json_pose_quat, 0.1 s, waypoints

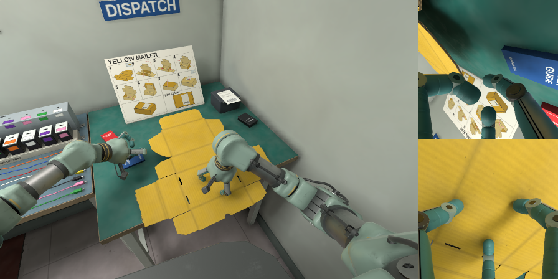R 492 -178 825, 27 4 -96, 95 14 27, 75, tips 0 -45 147, 40 23 147, -39 23 147. L 700 68 856, 51 -60 -61, -23 59 -77, 10, tips 0 0 147, 17 -9 108, -17 -9 108. Base. Head -18 44. Camera 100 -24 1430, 69 -22 -69, -31 -95 0
{"right": {"position": [0.492, -0.178, 0.825], "rotation": [0.090, 0.646, 0.751, 0.103], "gripper": 0.075, "thumb": [0.000, -0.045, 0.147], "index": [0.040, 0.023, 0.147], "middle": [-0.039, 0.023, 0.147]}, "left": {"position": [0.700, 0.068, 0.856], "rotation": [0.194, -0.218, 0.872, -0.394], "gripper": 0.010, "thumb": [0.000, 0.000, 0.147], "index": [0.017, -0.009, 0.108], "middle": [-0.017, -0.009, 0.108]}, "base": [0.000, 0.000, 0.000], "head": [-0.310, 0.764]}

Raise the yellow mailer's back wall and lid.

{"right": {"position": [0.494, -0.178, 0.815], "rotation": [0.095, 0.645, 0.750, 0.111], "gripper": 0.071, "thumb": [0.000, -0.042, 0.147], "middle": [-0.038, 0.022, 0.147]}, "left": {"position": [0.701, 0.068, 0.855]}}
